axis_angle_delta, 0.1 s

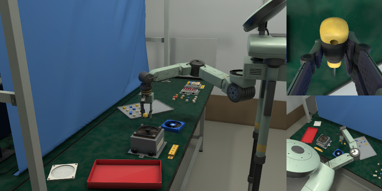R 762 14 73, 0 -4 -100, 100 7 0, 31. Base. Camera 257 1464 712, 32 -89 -31, -94 -33 -2

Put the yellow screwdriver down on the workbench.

position: -0.1 1.3 -3.4; rotation: 1.00 0.02 0.00 2.0; gripper: 2.9
base: 0.0 0.0 0.0
